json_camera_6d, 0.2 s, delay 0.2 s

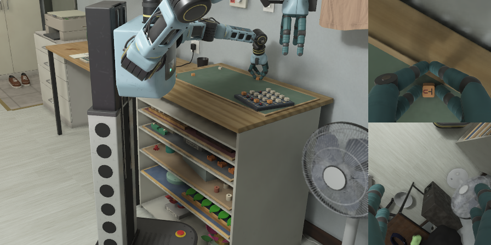R 289 -210 1122, -1 92 39, 15 -38 91, 112, tips 19 -66 131, 19 66 131, -19 66 131, -19 -66 131. L 392 -250 2158, 13 75 65, 91 17 -38, 0, tips 19 6 132, 19 -8 132, -19 -18 131, -19 15 132. Base. Camera 636, 1 -92 -39
{"right": {"position": [0.289, -0.210, 1.122], "rotation": [-0.988, -0.071, 0.138, 0.154, -0.381, 0.912], "gripper": 0.112, "thumb": [0.019, -0.066, 0.131], "index": [0.019, 0.066, 0.131], "middle": [-0.019, 0.066, 0.131], "ring": [-0.019, -0.066, 0.131]}, "left": {"position": [0.392, -0.250, 2.158], "rotation": [0.395, -0.641, 0.658, 0.909, 0.167, -0.382], "gripper": 0.000, "thumb": [0.019, 0.006, 0.132], "index": [0.019, -0.008, 0.132], "middle": [-0.019, -0.018, 0.131], "ring": [-0.019, 0.015, 0.132]}, "base": [0.000, 0.000, 0.000]}

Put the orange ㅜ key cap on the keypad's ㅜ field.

{"right": {"position": [0.289, -0.210, 1.122], "rotation": [-0.988, -0.072, 0.137, 0.154, -0.382, 0.911], "gripper": 0.112, "thumb": [0.019, -0.066, 0.131], "index": [0.019, 0.066, 0.131], "middle": [-0.019, 0.066, 0.131], "ring": [-0.019, -0.066, 0.131]}, "left": {"position": [0.380, -0.271, 2.105], "rotation": [0.311, -0.654, 0.689, 0.945, 0.134, -0.299], "gripper": 0.000, "thumb": [0.019, 0.005, 0.130], "index": [0.019, -0.003, 0.129], "middle": [-0.019, -0.011, 0.129], "ring": [-0.019, 0.008, 0.129]}, "base": [0.000, 0.000, 0.000]}
